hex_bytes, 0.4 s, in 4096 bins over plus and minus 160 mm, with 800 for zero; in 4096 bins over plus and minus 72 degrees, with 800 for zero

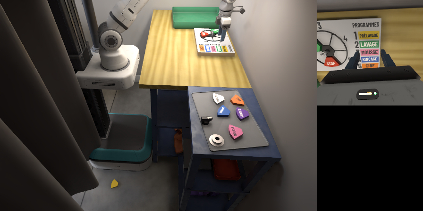R 373 542 1105, 6 100 1, 0 1 -100, 60. Base. Camera 1517, 0 72 70, 100 0 0

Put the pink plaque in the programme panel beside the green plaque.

758D8A7F78097D0638736800800800
